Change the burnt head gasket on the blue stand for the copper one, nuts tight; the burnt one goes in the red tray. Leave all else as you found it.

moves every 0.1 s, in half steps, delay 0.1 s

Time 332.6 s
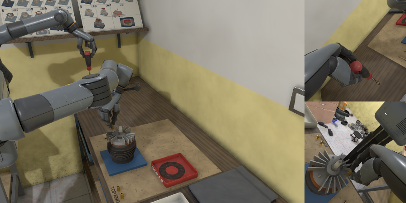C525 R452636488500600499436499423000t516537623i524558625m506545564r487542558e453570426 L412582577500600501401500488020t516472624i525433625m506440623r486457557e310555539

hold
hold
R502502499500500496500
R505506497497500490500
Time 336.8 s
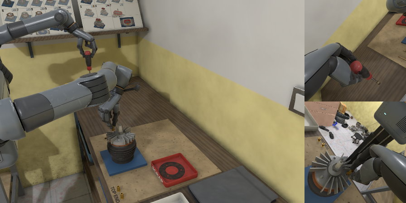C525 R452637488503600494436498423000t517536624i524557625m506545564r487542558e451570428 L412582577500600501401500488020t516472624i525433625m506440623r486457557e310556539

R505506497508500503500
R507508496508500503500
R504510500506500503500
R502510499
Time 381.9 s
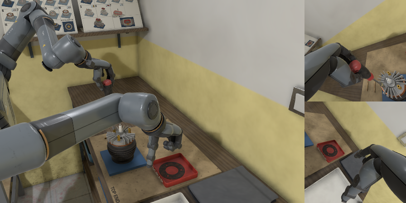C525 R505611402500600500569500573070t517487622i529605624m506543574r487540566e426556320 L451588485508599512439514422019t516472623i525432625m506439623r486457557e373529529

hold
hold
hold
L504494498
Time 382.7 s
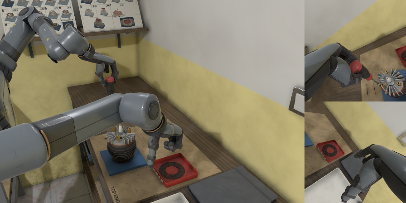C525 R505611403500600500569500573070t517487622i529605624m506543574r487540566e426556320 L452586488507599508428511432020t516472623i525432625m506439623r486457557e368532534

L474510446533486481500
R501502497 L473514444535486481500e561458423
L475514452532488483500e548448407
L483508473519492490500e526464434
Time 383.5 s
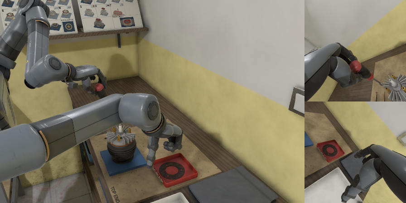C525 R505611402500600500569500573070t517487622i529605624m506543574r487540566e426556320 L444589475521589540442545432020t516472623i525432625m506439623r486457557e382521513

hold
hold
L500500500
hold
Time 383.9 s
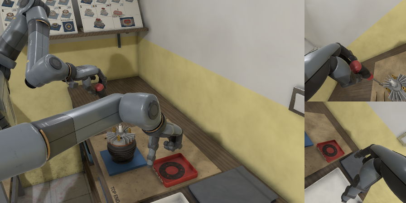C525 R505611402500600500569500573070t517487622i529605624m506543574r487540566e426556320 L445589475521589540442544432020t516472623i525432625m506439623r486457557e382521513

hold
hold
hold
L491502496500508500500e489494501
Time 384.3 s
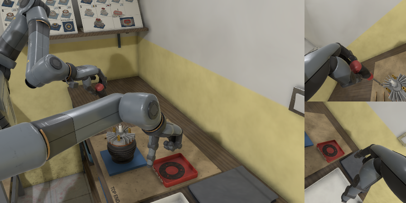C525 R505611402500600500569500573070t517487622i529605624m506543574r487540566e426556320 L445589475521589540442544432020t516472623i525432625m506439623r486457557e382521513

L488504490500514500500e511532533
L491502496e535570554
Le528554535
hold
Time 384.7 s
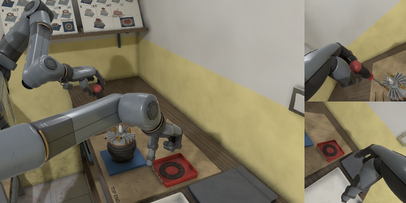C525 R504611402500600500569500573070t517487622i529605624m506543574r487540566e426555320 L443589474523589539437544436020t516472623i525432625m506439623r486457557e385528519

hold
hold
hold
L507488526485488501500e471488513
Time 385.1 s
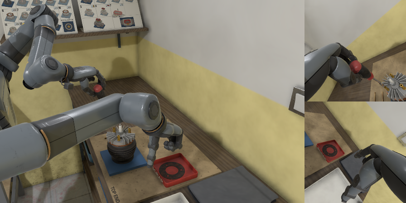C525 R505611402500600500569500573070t517487622i529605624m506543574r487540566e426556320 L443590474523589539438544436020t516472623i525432625m506439623r486457557e386530521

L516480552470474502500e441476522
L517474563463470503500e435480527
L515476558463470503500e449498531
L511482555465470503500e460512535
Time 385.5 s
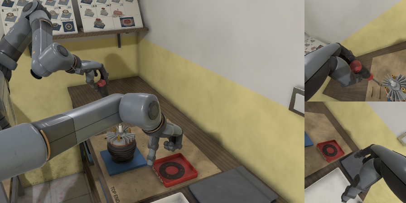C525 R505611402500600500569500573070t517487622i529605624m506543574r487540566e426556320 L446586482517595525448530420020t516472623i525432625m506439623r486457557e377527525

L510490553467472502500e465518532
L508496554470474502500
L506502554470474502500
L501506554470476502500
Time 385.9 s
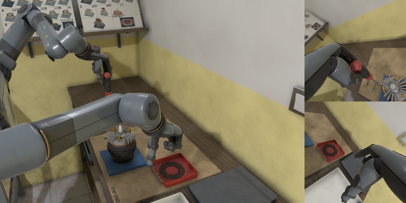C525 R505611402500600500569500573070t517487622i529605624m506543574r487540566e426556320 L448584493511599503466506406020t516472623i525432625m506439623r486457557e369530532

L497510551471476501500
L497512551471476501500
L499510546472476503500
L500506530483486502500
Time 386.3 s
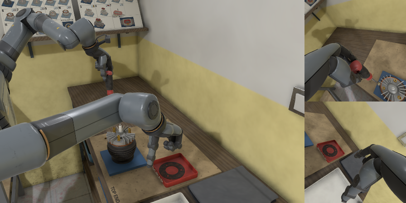C525 R505611402500600500569500573070t517487622i529605624m506543574r487540566e426556320 L448586504511598482484484403020t516472623i525432625m506439623r486457557e362535538

hold
hold
hold
L499500498500500500500
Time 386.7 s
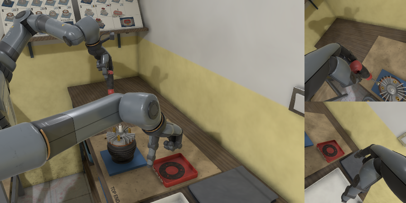C525 R505611402500600500569500573070t517487622i529605624m506543574r487540566e426556320 L448587508511596475490476403020t516472623i525432625m506440623r486457557e360536539

hold
L500502496
L500502491500498500500
L501500488
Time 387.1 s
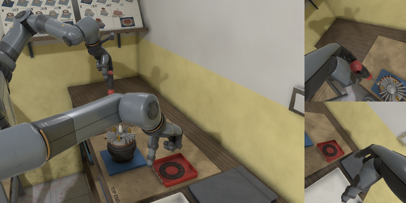C525 R505611402500600500569500573070t517487622i529605624m506543574r487540566e426556320 L448587507511596475490476403020t516472623i525432625m506440623r486457557e361536539

L500500487
L498502488500498500500
L499502489
L500504491
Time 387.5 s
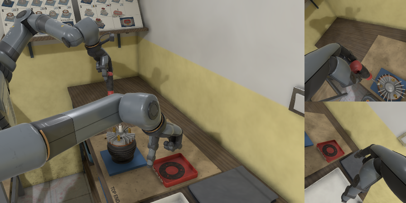C525 R505611402500600500569500573070t517487622i529605624m506543574r487540566e426556320 L448588504512596476491477403020t516472623i525432625m506440623r486457557e362536539

L499508494
L500510496
L499510498
L500510500
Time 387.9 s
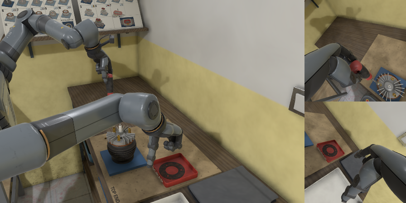C525 R505611402500600500569500573070t517487622i529605624m506543574r487540566e426556320 L448589503512596476492476403020t516472623i525432625m506440623r486457557e363536538

L500510500
L500510500
L500498500
hold
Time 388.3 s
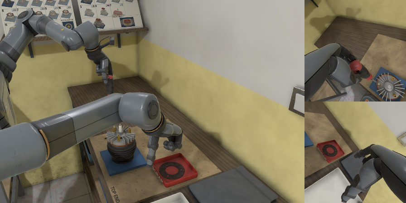C525 R505611402500600500569500573070t517487622i529605624m506543574r487540566e426556320 L448591503512596476492477403019t516472623i525432625m506440623r486457557e363537539

hold
hold
L497500499
hold
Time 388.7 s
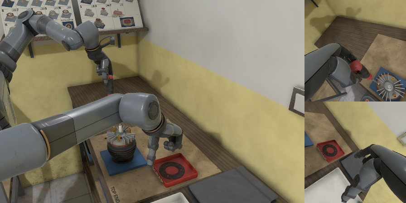C525 R505611402500600500569500573070t517487622i529605624m506543574r487540566e426556320 L449591503512596476492476403020t516472623i525432625m506440623r486457557e363537539

L496500500498498496500
L485504506494498492500
L476506506492498489500
L483502498
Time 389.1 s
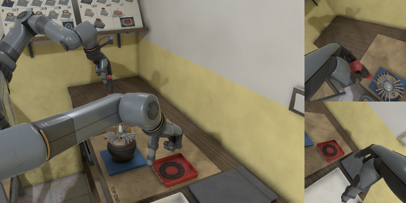C525 R505611402500600500569500573070t517487622i529605624m506543574r487540566e426556320 L447591503515595474492475404020t516472623i525432625m506440623r486457557e360537540

L497496490498498496500
hold
L507498496
L504500498
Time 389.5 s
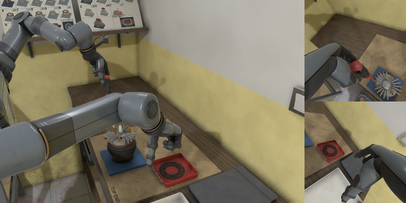C525 R505611403500600500569500573070t517487622i529605624m506543574r487540566e426556320 L445591502519594472492473404020t516472623i525432625m506440623r486457557e358538541

L501500493504500503500
L505496475513500507500
L515492456523496510500
L525494444526482516500
